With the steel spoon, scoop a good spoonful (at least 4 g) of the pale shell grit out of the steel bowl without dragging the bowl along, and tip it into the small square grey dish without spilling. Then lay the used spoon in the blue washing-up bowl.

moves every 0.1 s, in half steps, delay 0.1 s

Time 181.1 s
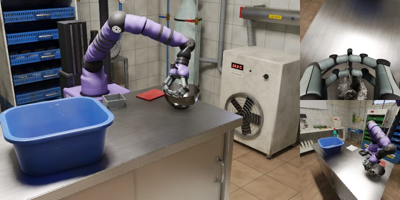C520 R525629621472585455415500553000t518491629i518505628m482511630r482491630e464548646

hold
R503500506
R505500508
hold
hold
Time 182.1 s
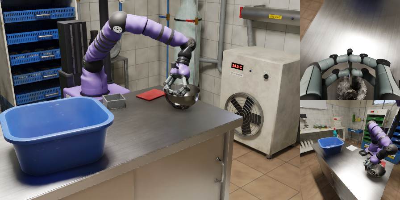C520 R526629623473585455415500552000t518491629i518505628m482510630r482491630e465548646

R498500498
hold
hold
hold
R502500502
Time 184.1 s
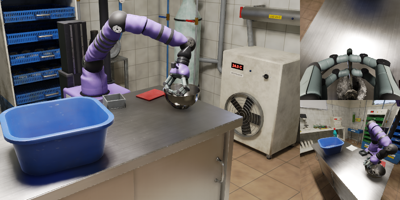C520 R526629623473585455415500552000t518491629i518505628m482510631r482491630e465548646

hold
hold
hold
hold
hold
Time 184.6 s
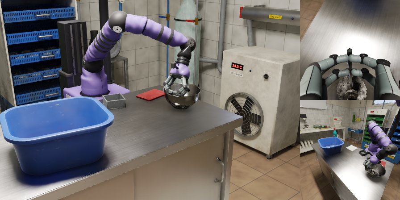C520 R526629623473585455415500553000t518491629i518505628m482510631r482491630e465548646

hold
hold
hold
hold
hold
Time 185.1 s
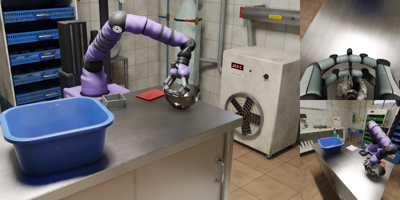C520 R526629622473585455415500553000t518491629i518505628m482510631r482491630e465548646

hold
hold
hold
hold
hold
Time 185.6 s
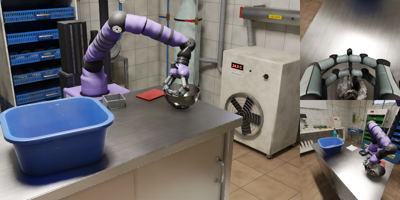C520 R526629622472585455415500553000t518491629i518505628m482510631r482491630e464548646

hold
hold
hold
hold
hold
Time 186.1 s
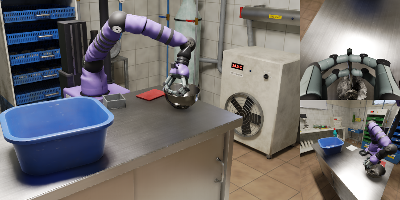C520 R526629622472585455415500553000t518491629i518505628m482510631r482491630e465548646

hold
hold
hold
hold
R502498502
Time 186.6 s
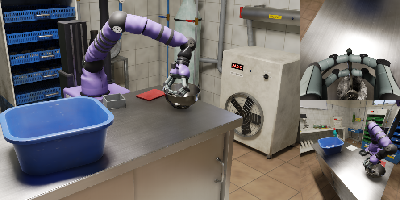C520 R526629623473585455415500553000t518491629i518505628m482510631r482491630e465548646

hold
R498500498
hold
R498500498
hold
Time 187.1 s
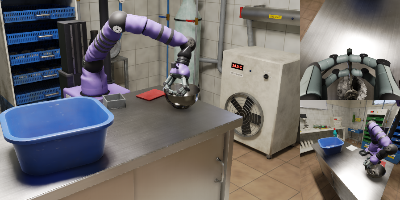C520 R526629622473585455415500553000t518491629i518505628m482510631r482491630e465548646

hold
hold
hold
hold
hold
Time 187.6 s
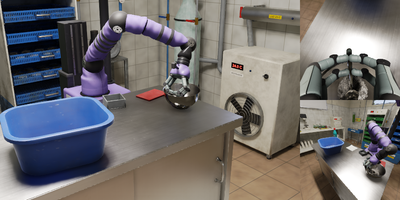C520 R526629622472585455415500553000t518491629i518505628m482510631r482491630e465548646

R502500502
R504500502
hold
hold
R500500500t500498501i500502501m500497498r500502499
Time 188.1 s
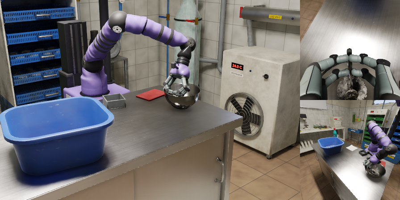C520 R526629622473585455415500552000t518491629i518505628m482510631r482491630e465548646

Rt500495501i500508502m500502499r500497499
Rt500493502i500511503m500506500r500493501
Rt500493502i500510502m500507501r500493501
R498498502m500505501r500495501
hold
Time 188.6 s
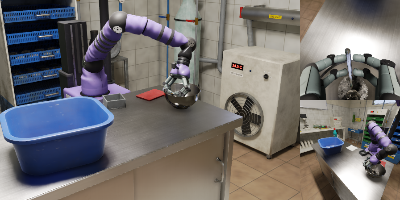C520 R527629623473585455415500552016t518483631i518516630m482516630r482484631e465548646

R498500498
R498500496
R498500498t500501500
hold
hold
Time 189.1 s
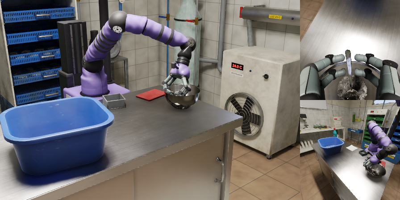C520 R526629622473585455415500553019t518483631i518517631m482517631r482483631e465548646

hold
hold
hold
hold
R498498502
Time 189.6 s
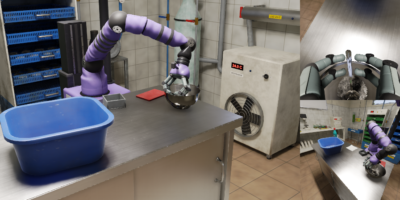C520 R526629622473585455415500553018t518483631i518517631m482517631r482483631e465548646

R498498502
R496498502r500500499
R500500500
hold
Rr500500501
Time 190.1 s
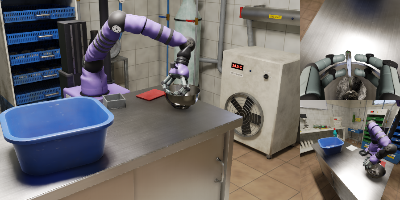C520 R526629622473585455415500553018t518483631i518517631m482517631r482483630e464548646

Rr500500501
hold
hold
Rt500505500i500495500m500495500r500505500
hold
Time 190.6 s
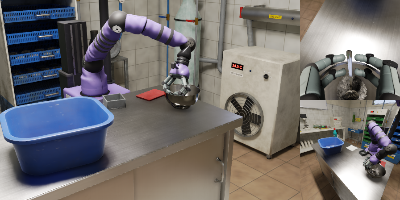C520 R526629622473585455415500553018t518483631i518517631m482517631r482483631e465548646

Rt500504500i500495500m500495500r500505500
Rt500503500i500495500m500495500r500505500
R500498500t500503500i500495500m500495500r500505500
R500500498t500499500i500499500m500499500r500505500
R498500498t500500498i500497498m500497498r500503498
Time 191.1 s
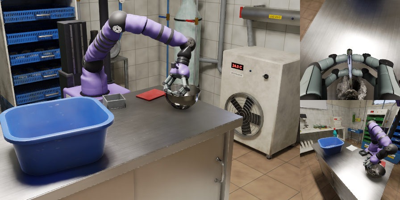C520 R526629623473585455415500552006t518489632i518511632m482511632r482490632e465548646

Rt500502497i500495496m500494496r500505496
R498500498
Ri500497498
Ri500498499m500493496r500505497
Rt500502500i500498499m500492495r500506497
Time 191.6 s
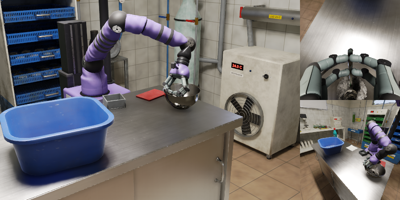C520 R526629622473585455415500553000t518490629i518506628m482511631r482491630e465548646

Rt500502499i500497498m500491494r500507496
R502500502i500498499
hold
Rt500502499m500491495
hold
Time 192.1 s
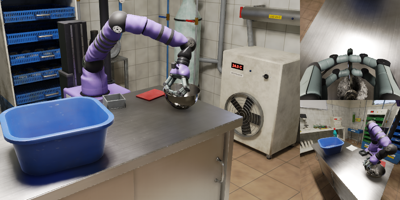C520 R526629622472585455415500553000t518491628i518505627m482511631r482491630e465548646

hold
R502500502t500501500
R504500502
R504500500
hold
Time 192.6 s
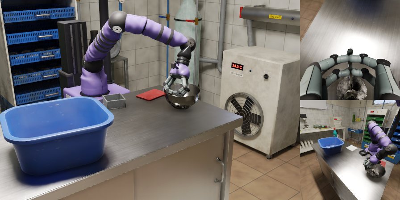C520 R526629622473585455415500552000t518492628i518505627m482511631r482491630e465548646

hold
hold
hold
hold
hold
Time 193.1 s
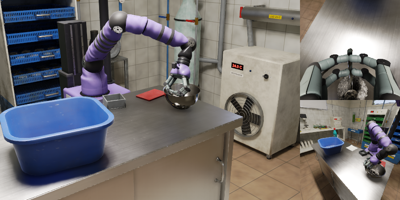C520 R527629623473585455415500552000t518492628i518505627m482511631r482491630e465548646

hold
hold
hold
hold
hold
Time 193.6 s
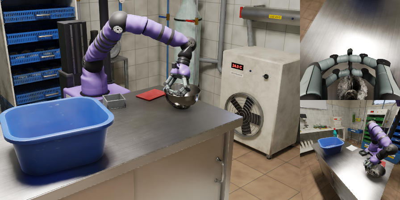C520 R527629622473585455415500552000t518492628i518505627m482511631r482491630e465548646

hold
hold
hold
hold
hold
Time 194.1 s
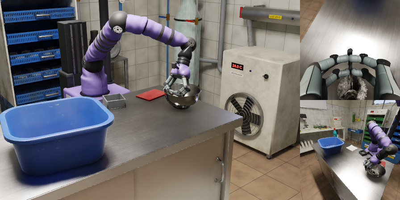C520 R527629622473585455415500552000t518492628i518505627m482511631r482491630e465548646

hold
hold
R496500500
hold
hold
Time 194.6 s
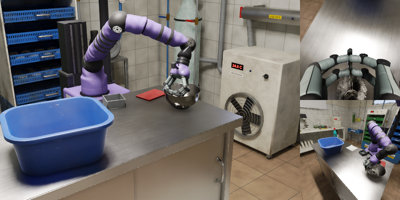C520 R526629622472585455415500553000t518492628i518505627m482511631r482491630e465548646

hold
R502500500
hold
hold
R498498502
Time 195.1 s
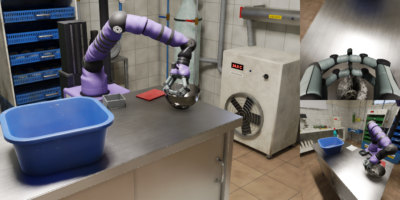C520 R527629622473585455415500552000t518492628i518505627m482511631r482491630e465548646

hold
hold
R498500496
hold
hold
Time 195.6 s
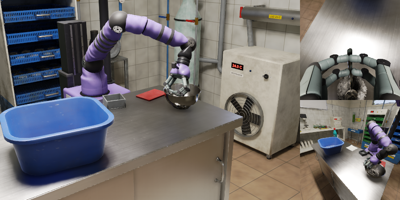C520 R526629622473585455415500553000t518492628i518505627m482510631r482491630e465548646

hold
R500496500
R500490502
R502484504
R502480504
